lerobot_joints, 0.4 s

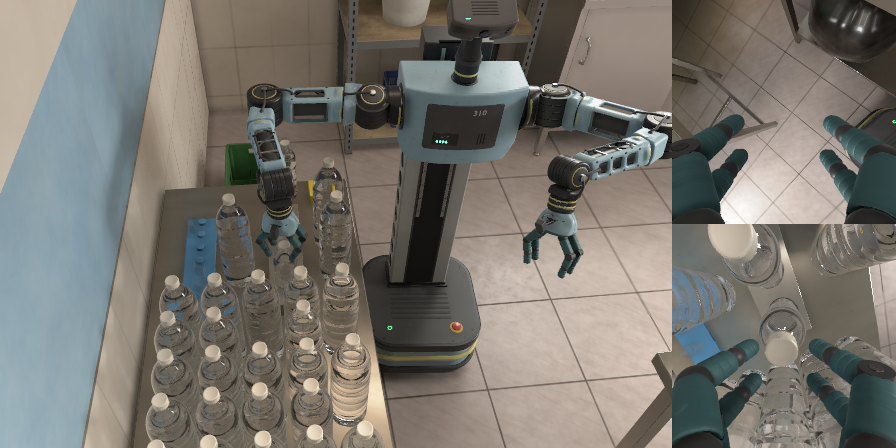R joints 72 94 -70 108 92 -91 -60, 382 -465 231, -1 0 -100, 27 96 0, 44, tips 19 -30 131, 19 30 131, -19 30 131, -19 -30 131. L joints 104 55 -95 122 79 -78 109, 485 159 294, 41 -7 -91, -70 -66 -27, 71, tips 19 43 131, 19 -44 131, -19 -44 131, -19 44 131. Torso joints 682. Base. Camera 1386 -366 1371, -69 2 -72, 2 100 1
{"right_j1.pos": 71.5, "right_j2.pos": 94.1, "right_j3.pos": -70.1, "right_j4.pos": 108.0, "right_j5.pos": 91.9, "right_j6.pos": -91.2, "right_j7.pos": -60.4, "right_grip.pos": 39, "right_thumb_x.pos": 18.6, "right_thumb_y.pos": -30.0, "right_thumb_z.pos": 130.9, "right_index_x.pos": 18.6, "right_index_y.pos": 30.2, "right_index_z.pos": 130.9, "right_middle_x.pos": -18.6, "right_middle_y.pos": 30.1, "right_middle_z.pos": 130.9, "right_ring_x.pos": -18.6, "right_ring_y.pos": -29.8, "right_ring_z.pos": 131.0, "left_j1.pos": 104.3, "left_j2.pos": 54.8, "left_j3.pos": -95.0, "left_j4.pos": 121.7, "left_j5.pos": 79.3, "left_j6.pos": -78.1, "left_j7.pos": 108.9, "left_grip.pos": 63, "left_thumb_x.pos": 18.6, "left_thumb_y.pos": 43.1, "left_thumb_z.pos": 130.9, "left_index_x.pos": 18.6, "left_index_y.pos": -43.6, "left_index_z.pos": 131.2, "left_middle_x.pos": -18.6, "left_middle_y.pos": -43.6, "left_middle_z.pos": 131.0, "left_ring_x.pos": -18.6, "left_ring_y.pos": 43.7, "left_ring_z.pos": 131.1, "t1.pos": 681.6, "forward.pos": 0.0, "left.pos": 0.0, "turn_left.pos": 0.0}

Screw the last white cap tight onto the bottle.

{"right_j1.pos": 71.6, "right_j2.pos": 93.6, "right_j3.pos": -70.0, "right_j4.pos": 107.1, "right_j5.pos": 91.8, "right_j6.pos": -91.4, "right_j7.pos": -60.8, "right_grip.pos": 16, "right_thumb_x.pos": 18.6, "right_thumb_y.pos": -16.1, "right_thumb_z.pos": 131.0, "right_index_x.pos": 18.6, "right_index_y.pos": 16.9, "right_index_z.pos": 131.0, "right_middle_x.pos": -18.6, "right_middle_y.pos": 16.7, "right_middle_z.pos": 130.9, "right_ring_x.pos": -18.6, "right_ring_y.pos": -16.5, "right_ring_z.pos": 131.1, "left_j1.pos": 104.3, "left_j2.pos": 54.8, "left_j3.pos": -95.0, "left_j4.pos": 121.7, "left_j5.pos": 79.3, "left_j6.pos": -78.1, "left_j7.pos": 108.9, "left_grip.pos": 63, "left_thumb_x.pos": 18.6, "left_thumb_y.pos": 42.9, "left_thumb_z.pos": 130.9, "left_index_x.pos": 18.6, "left_index_y.pos": -43.3, "left_index_z.pos": 131.2, "left_middle_x.pos": -18.6, "left_middle_y.pos": -43.2, "left_middle_z.pos": 131.0, "left_ring_x.pos": -18.6, "left_ring_y.pos": 43.5, "left_ring_z.pos": 131.0, "t1.pos": 681.6, "forward.pos": 0.0, "left.pos": 0.0, "turn_left.pos": 0.0}
